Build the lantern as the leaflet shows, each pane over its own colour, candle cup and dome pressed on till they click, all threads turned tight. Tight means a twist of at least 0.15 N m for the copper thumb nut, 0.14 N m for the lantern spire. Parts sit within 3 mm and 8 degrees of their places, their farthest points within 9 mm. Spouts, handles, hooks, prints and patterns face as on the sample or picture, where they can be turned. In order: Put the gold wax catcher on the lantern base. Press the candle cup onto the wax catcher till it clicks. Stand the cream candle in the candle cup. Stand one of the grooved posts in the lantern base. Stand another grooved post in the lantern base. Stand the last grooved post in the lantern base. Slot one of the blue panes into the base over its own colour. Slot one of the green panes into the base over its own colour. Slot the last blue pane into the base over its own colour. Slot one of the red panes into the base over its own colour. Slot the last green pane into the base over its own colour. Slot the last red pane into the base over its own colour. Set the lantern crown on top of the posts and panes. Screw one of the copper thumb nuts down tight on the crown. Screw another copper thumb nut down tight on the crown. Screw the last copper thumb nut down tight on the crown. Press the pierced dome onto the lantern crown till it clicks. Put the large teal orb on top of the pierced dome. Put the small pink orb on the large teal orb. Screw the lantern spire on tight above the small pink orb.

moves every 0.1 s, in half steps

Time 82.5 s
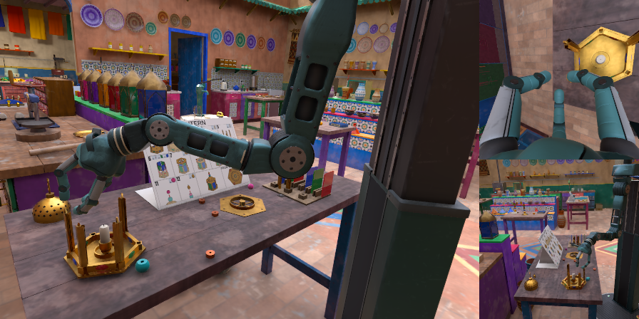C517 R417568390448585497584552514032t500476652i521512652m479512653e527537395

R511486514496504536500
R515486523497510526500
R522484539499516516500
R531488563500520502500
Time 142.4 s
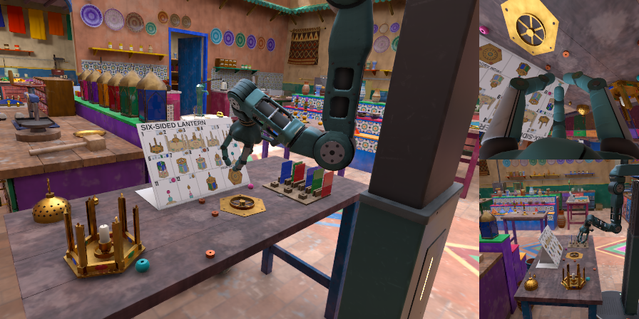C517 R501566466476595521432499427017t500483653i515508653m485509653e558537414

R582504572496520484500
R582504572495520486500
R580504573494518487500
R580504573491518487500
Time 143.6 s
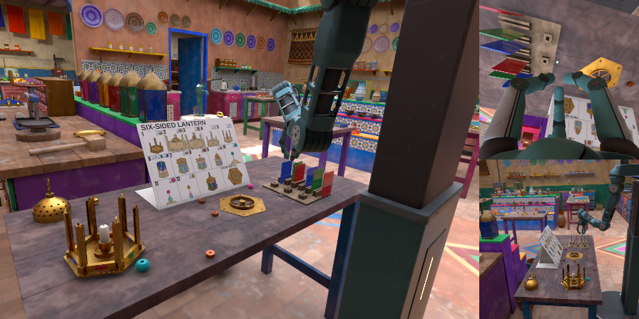C517 R555569511500600506408502460017t500483653i515508653m485509653e549535437

R583504573493518498500
R583504573496518498500
R583502570496518498500
R580504570496518498500
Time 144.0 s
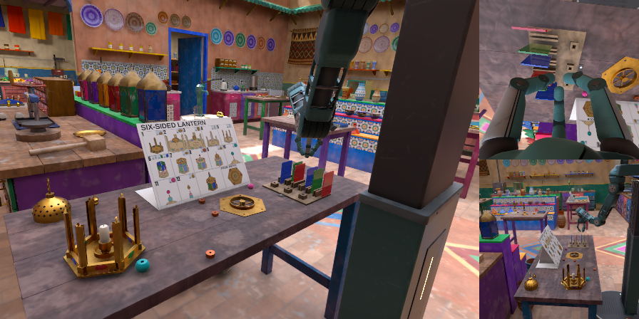C517 R572570526500600501404501472017t500483653i515508653m485509653e553529454

R569514561497518500500
R553524546497516500500
R529528525500510500500
R508526509
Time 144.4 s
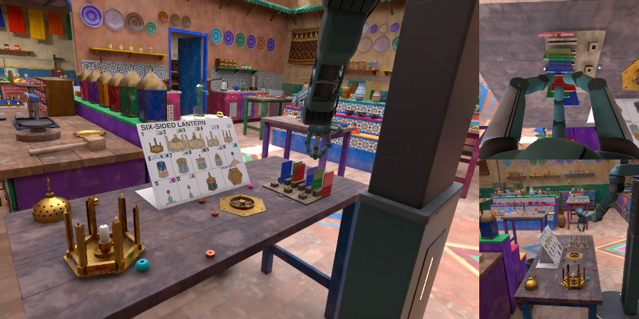C517 R582575534500600499402500481017t500483653i515508653m485509653e558521466

R500518500
hold
hold
hold
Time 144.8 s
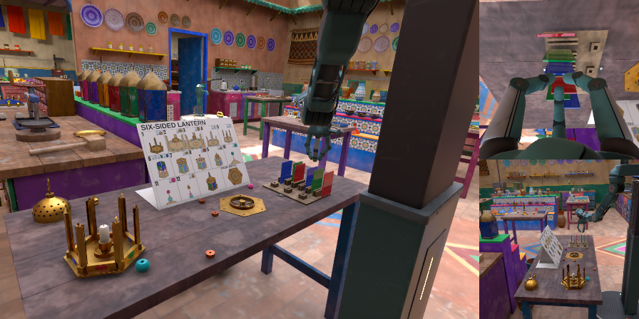C517 R582576534500600500402500481017t500483653i515508653m485509653e558521465

R499512501
R499524501
R499532501
R499532501
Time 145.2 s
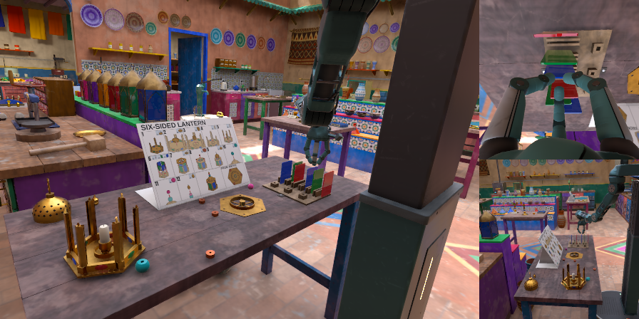C517 R582582534500600500402500481017t500483653i515508653m485509653e558521465

R499526501
R500520500
R499518501
R499518501
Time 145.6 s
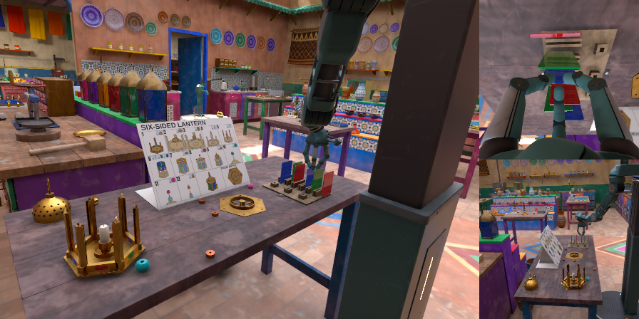C517 R582586535500600500402500481017t500483653i515508653m485509653e558521466

R496514504
R496512504
R497508503
hold
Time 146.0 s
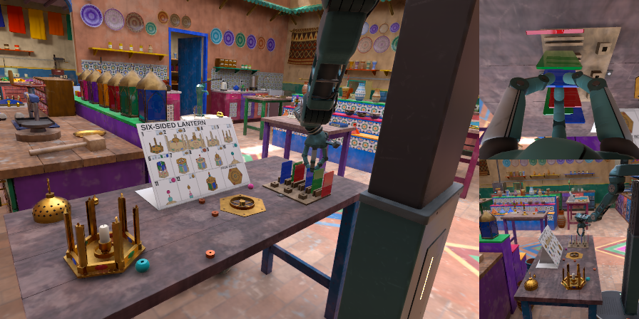C517 R581589535500600500402500481017t500483653i515508653m485509653e558520467

hold
hold
Rt500505500i495497500m505497500
hold
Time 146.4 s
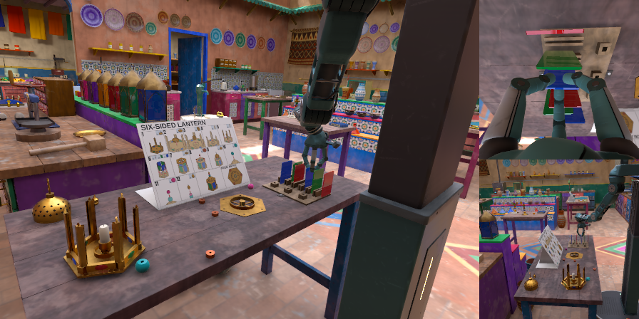C517 R581589535500600500402500481013t500485653i513507653m487508653e558520467

Rt500505500m505497500
Rt500505500i495497500m505497500
Rt500505500i495497500m501499500
Rt500506499i499499499m501500499
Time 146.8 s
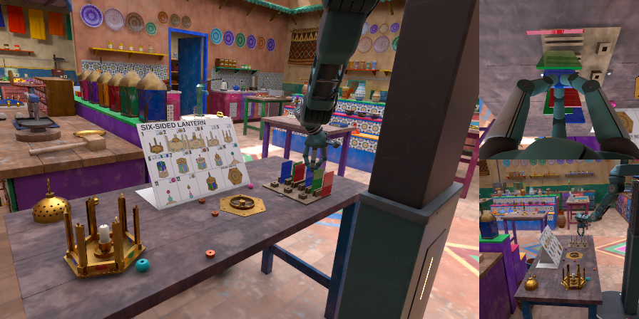C517 R581588535500600500402500481005t500490653i509505654m489506654e558520467

Rt500503499i497498498m504498498
Rt500506497i492495495m511494495
Rt500510494i486492492m517490491
Rt500513492i483490489m520489488
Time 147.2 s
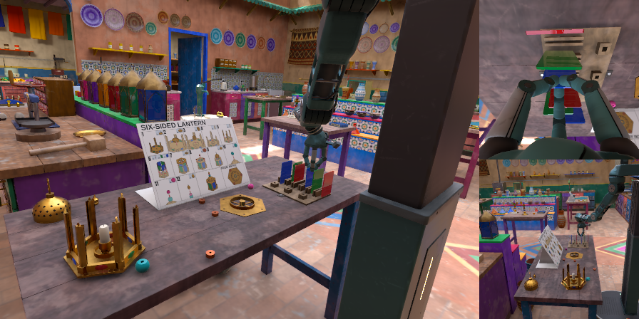C517 R581589535500600500402500481001t500492652i507504652m490506653e558520467

hold
hold
R499488501
R499474501i485491490
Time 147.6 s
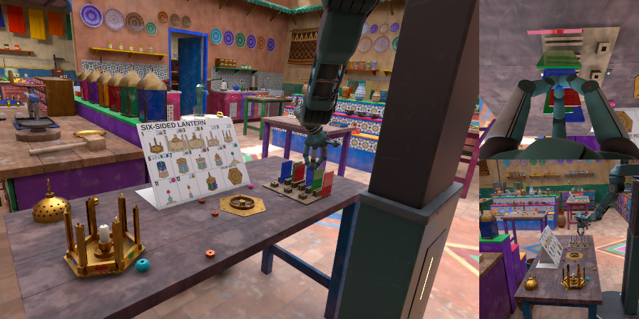C517 R581587536500600500402500481001t500493652i507504652m490506653e558520467

R500462500500498500500
R497458497499496501500
R480458483500490500500
R459462467500482500500
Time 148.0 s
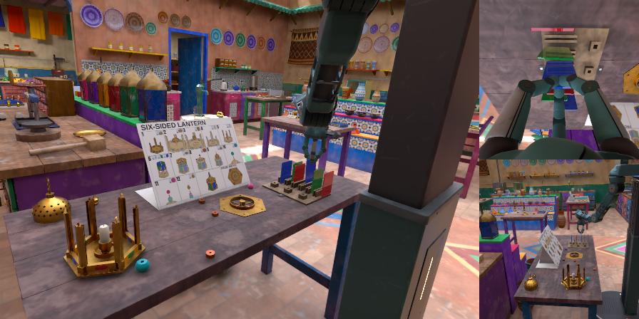C517 R578578533500600500403500476001t500493652i507504652m490506653e557522464

R434472449500476500500
R419478438500474500500
R414482432500472500500
R415482434501472501500t500511494m519488487
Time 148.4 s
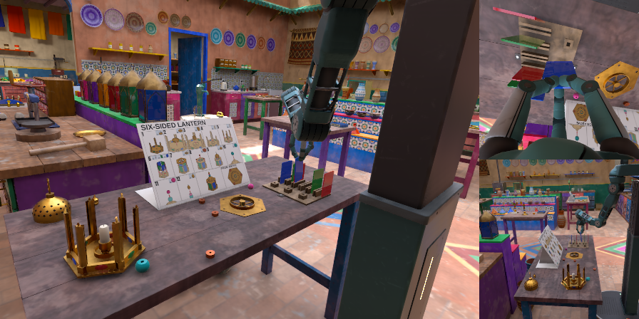C517 R561574520500600501409501458001t500493652i507504652m490506653e551530450

R414484435501474501500
R414484435501474501500
R415484434503474503500
R415484434503474503500
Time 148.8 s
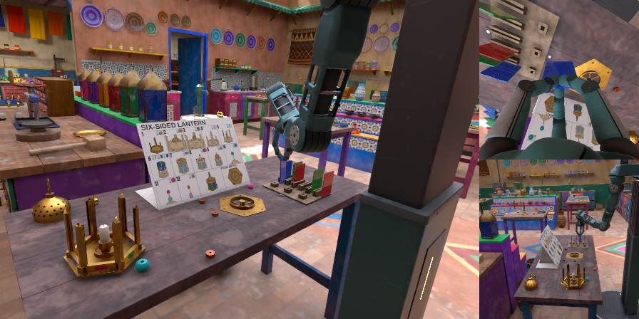C517 R543570506499600503419501441001t500493652i507504652m490506653e548535436

R414482435503474503500
R414482435501474501500
R414484435503472503500
R415484437503472506500
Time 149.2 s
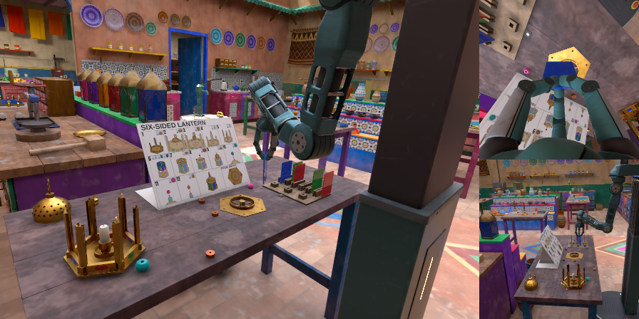C517 R525566492497600506433502426001t500493652i507504652m490506653e547537427

R415482434503474506500
R414482435503474506500
R414484435504474507500
R414484435504474507500
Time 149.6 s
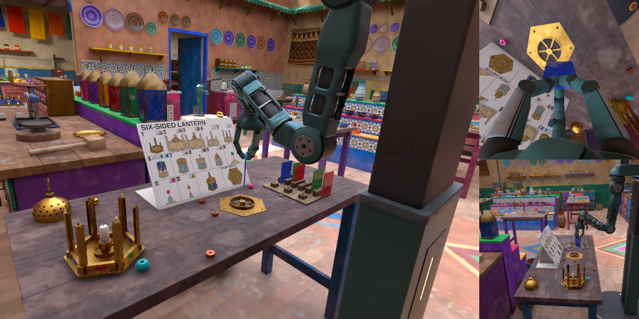C517 R507563478492599508448503415001t500493652i507504652m490506653e547537422

R414482435502474509500
R414482435504474510500
R412482436505472512500
R412482436504472510500
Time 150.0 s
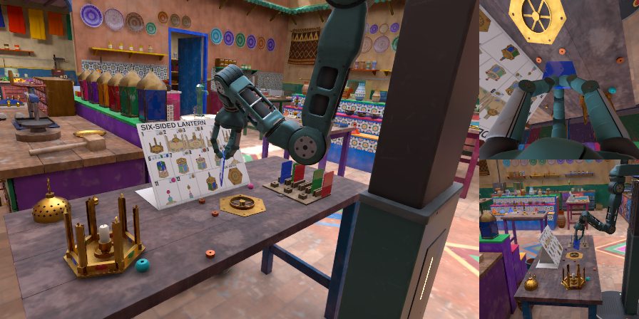C517 R489559464484598509466503406001t500493652i507504652m490506653e544537420

R412482436502474509500
R414484435501474507500
R414482435498472504500
R414482435497472503500
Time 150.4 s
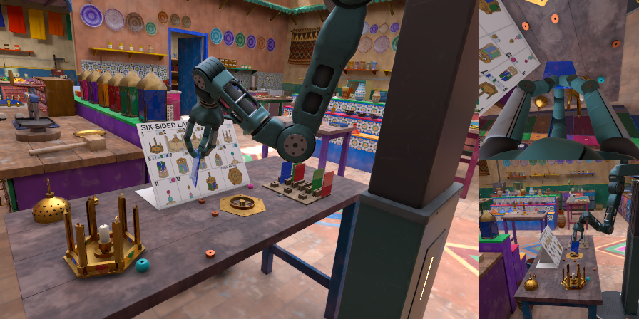C517 R470555450480598506485503401001t500493652i507504652m490506653e535535419

R414482435497474503500
R414482435499474501500
R414482435497472494500
R414482435498472486500
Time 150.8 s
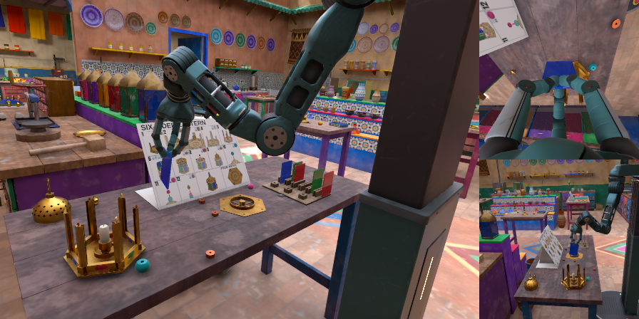C517 R452551436482598501505502400001t500493652i507504652m490506653e521531417

R411480435498474483500
R412482436498474483500
R423488443496474484500
R437498452498478486500
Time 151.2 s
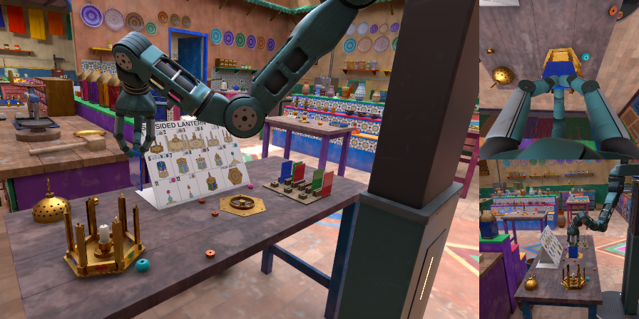C517 R435549423495600497524499403001t500493652i507504652m490506653e503521412

R464512473499484493500
R489522491
R501518501499496501500
hold
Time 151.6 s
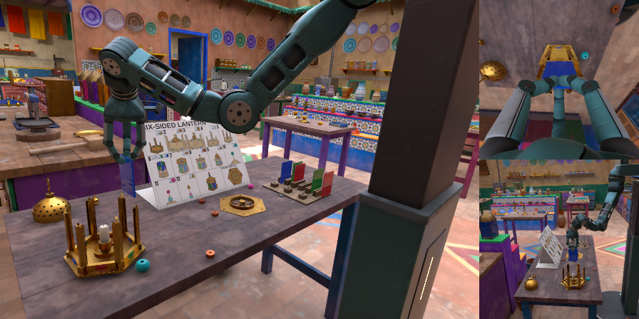C517 R432552421498600497530498404001t500493652i507504652m490506653e500518411

hold
hold
R501510501500502503500
R504518502497502506500
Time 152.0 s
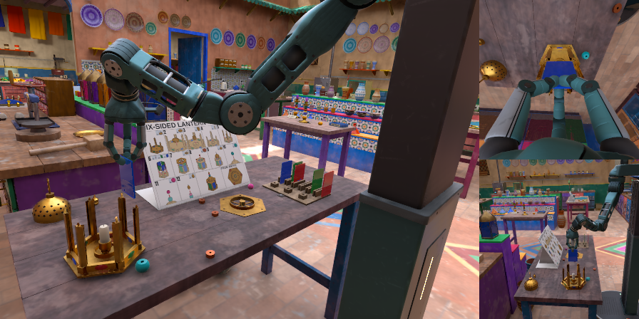C517 R432553421496600497529498404001t500493652i507504652m490506653e500519411

R506522503496502504500
R504520504497502503500
R501518501
R500516500
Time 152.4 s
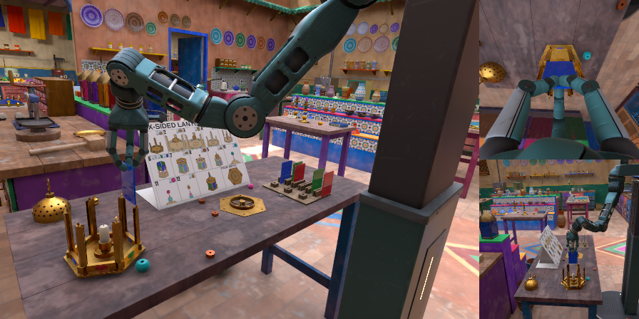C517 R433558421495600495528496404001t500493652i507504652m490506653e503521412

R499514499
R500514500
hold
hold
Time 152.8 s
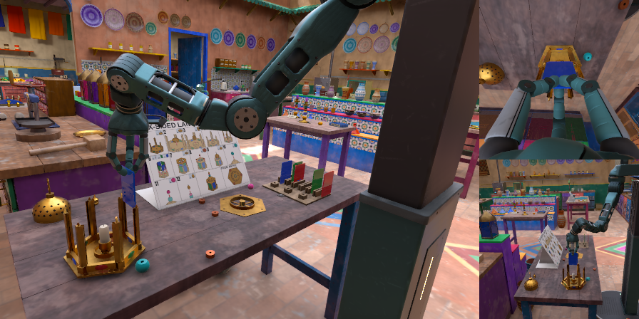C517 R433560421495600495528496404001t500493652i507504652m490506653e503521412

hold
R500510500
R500522500
R500538500
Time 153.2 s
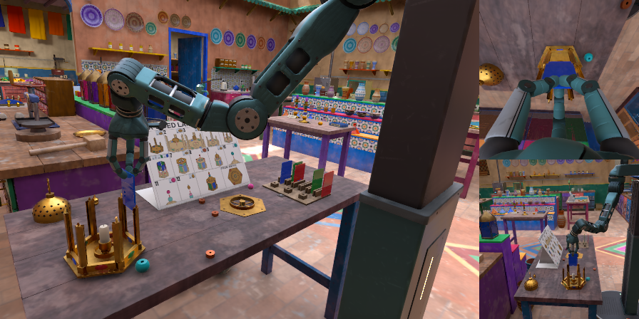C517 R432563421495600495528497404001t500493652i507504652m490506653e504522412

R500548500
R500554500
R500556500
R500556500
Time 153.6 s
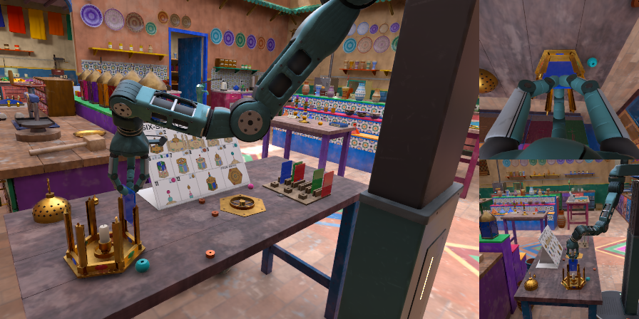C517 R432575421495600495528496404001t500493652i507504652m490506653e506523412

R500552500
R500538500
R500526500
R500518500
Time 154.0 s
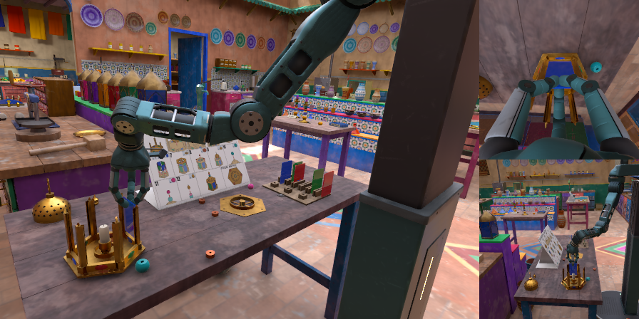C517 R432583421495600495528496404001t500493652i507504652m490506653e506523412

R503514500
R500506500
R500502500
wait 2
Rt500506497i492495495m510494495
Rt500499500i499500500m501500500
R500500500i501500500m499500500
Rt500499500i501501500m499501500
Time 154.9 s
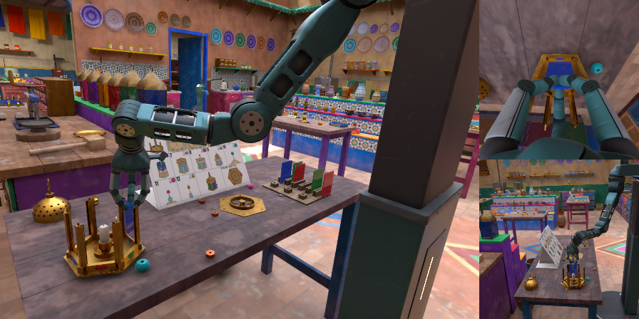C517 R432584421494600495528497404003t500491652i507504652m489506654e506523412

Rt500498499i502501499m499501499
Rt500497499i503501499m498501499
Rt500490500i509505500m494504499
Rt500489501i513507501m492505499
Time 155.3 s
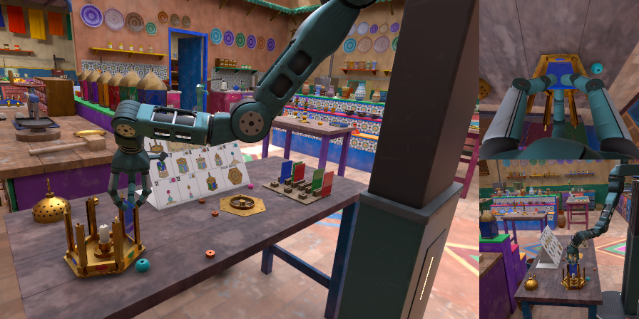C517 R432584421495600495528496404015t500485652i513507652m485509653e506523412

Ri509505501m495503500
Ri504502501
hold
hold
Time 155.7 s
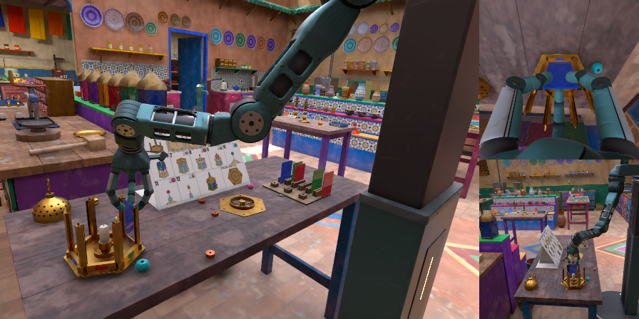C517 R432584421495600495528497404027t500479652i519511653m481511653e506523412

R500494500
R500482500
R500464500
R500444500500502500500
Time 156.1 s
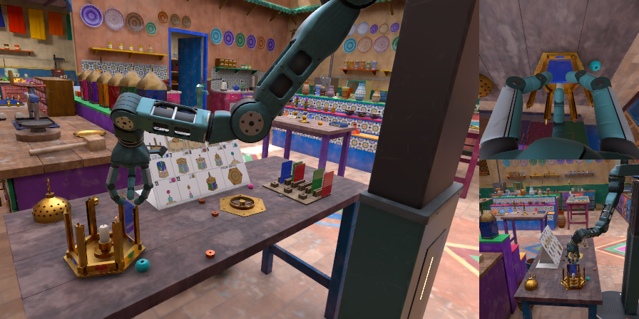C517 R432578421494600495528497404027t500479652i519511653m481511653e506523412

R516444512499510499500
R547462533499518499500
R573484550500524497500
R586494559500526497500
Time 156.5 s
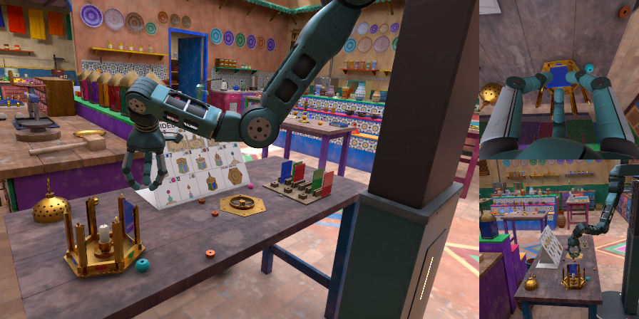C517 R443571429495600495514496401027t500479652i519511653m481511653e512527415

R589498562500526497500
R589500562499526496500
R588500561499526496500
R588500561500526497500
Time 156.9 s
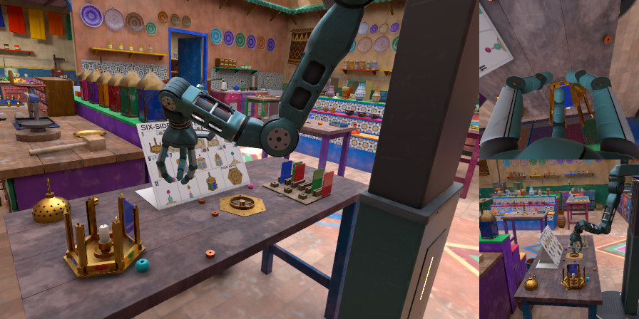C517 R462571442495600495495495400027t500479652i519511653m481511653e525532419

R588502561500526497500
R588500561500526497500
R586500562500528497500
R586500562502528496500
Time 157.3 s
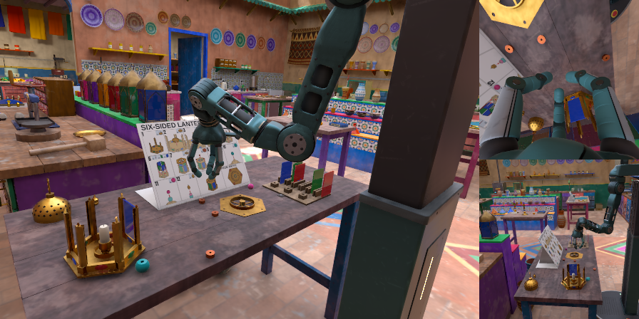C517 R481571455495600496475495403027t500479652i519511653m481511653e536536421

R588500561502526496500
R588500561500526497500
R588500561500526497500
R588500561500526497500
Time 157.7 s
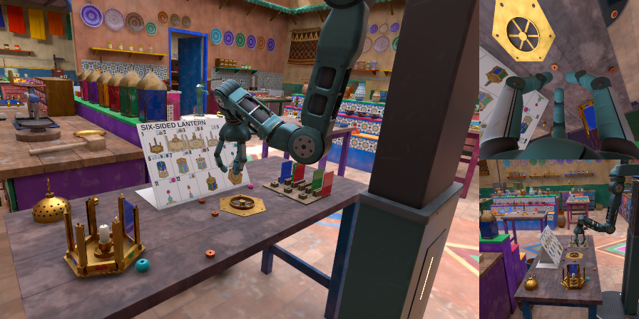C517 R500571468496600496457495410027t500479652i519511653m481511653e545537421

R588500561502526496500
R586498562503526497500
R586498562503526497500
R586500562500526497500
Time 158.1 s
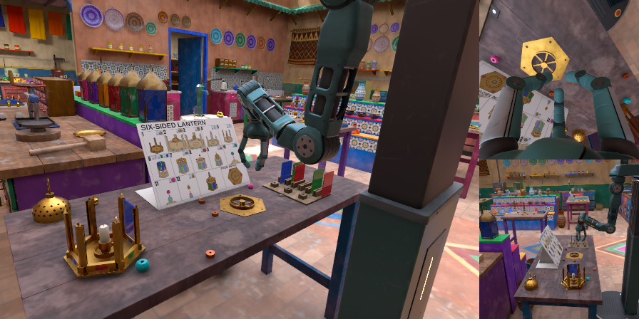C517 R518571481497600497440496420027t500479652i519511653m481511653e548537421

R586500562500526497500
R586500562502526496500
R589500562502526496500
R588498564503526497500
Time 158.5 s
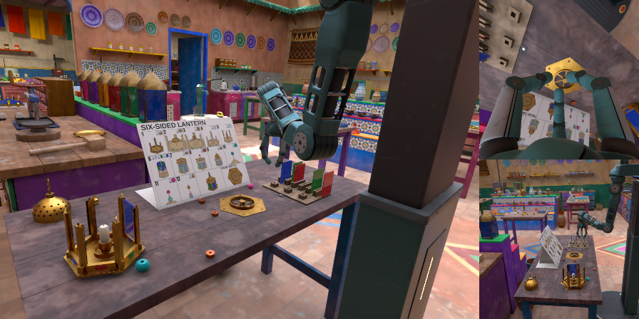C517 R537571494498600497426496433027t500479652i519511653m481511653e549537426

R586498562503526497500
R588498564501526499500
R588500564500526497500
R588500564502526496500
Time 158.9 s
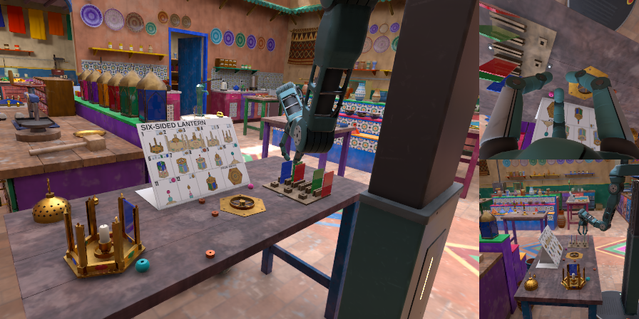C517 R556571507498600498414497449027t500479652i519511653m481511653e550535436

R586498562502526496500
R586498562501526499500
R586498562501526499500
R588498561503526497500
